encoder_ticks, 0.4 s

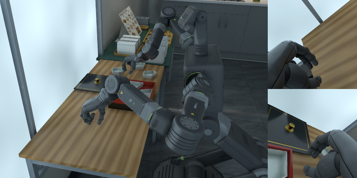R joints 140 44 -135 138 48 -83 122, 466 -231 123, 24 -11 -96, 88 -39 27, 23, tips 15 28 125, 24 66 125, 7 66 126, -10 41 65, -21 40 59. L joints 131 84 -107 120 77 -70 38, 466 372 166, 0 0 -100, -100 0 0, 23, tips 16 -28 125, 24 -66 125, 6 -66 125, -10 -41 66, -21 -39 59. Torso joints 175. Base. Camera 146 1173 797, 17 -86 -49, -98 -21 2
3636,2551,517,3623,2598,1101,3433,23,15,28,125,24,66,125,7,66,126,-10,41,65,-21,40,59,3537,3006,826,3413,2927,1254,2480,23,16,-28,125,24,-66,125,6,-66,125,-10,-41,66,-21,-39,59,175,0,0,2048

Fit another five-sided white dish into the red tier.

3739,2942,439,3514,2674,1421,2765,23,15,28,125,24,66,125,6,66,126,-10,40,65,-21,40,59,3538,3006,826,3411,2928,1254,2479,23,16,-28,125,24,-66,125,6,-65,125,-10,-41,66,-21,-39,59,174,0,0,2048
